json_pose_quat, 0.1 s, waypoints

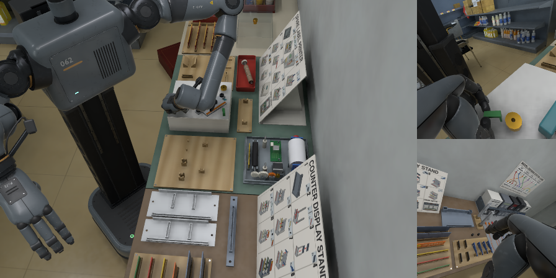R 539 -319 476, 0 0 -100, 100 0 0, 96, tips 17 -13 122, 29 106 123, 6 107 125, -18 107 121. L 154 259 101, -10 33 -94, 92 38 4, 0, tips 17 -34 107, 25 -55 108, 6 -44 71, -13 -40 63. Base. Camera 1017 -272 1125, -50 39 -77, 65 76 -5
{"right": {"position": [0.539, -0.319, 0.476], "rotation": [0.000, -0.707, -0.707, 0.000], "gripper": 0.096, "thumb": [0.017, -0.013, 0.122], "index": [0.029, 0.106, 0.123], "middle": [0.006, 0.107, 0.125], "ring": [-0.018, 0.107, 0.121]}, "left": {"position": [0.154, 0.259, 0.101], "rotation": [0.135, -0.543, -0.821, -0.114], "gripper": 0.000, "thumb": [0.017, -0.034, 0.107], "index": [0.025, -0.055, 0.108], "middle": [0.006, -0.044, 0.071], "ring": [-0.013, -0.040, 0.063]}, "base": [0.000, 0.000, 0.000]}

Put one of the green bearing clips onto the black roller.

{"right": {"position": [0.538, -0.319, 0.477]}, "left": {"position": [0.163, 0.263, 0.115], "rotation": [0.134, -0.546, -0.819, -0.114], "thumb": [0.018, -0.041, 0.105], "index": [0.025, -0.049, 0.105], "middle": [0.006, -0.044, 0.069], "ring": [-0.013, -0.040, 0.062]}}
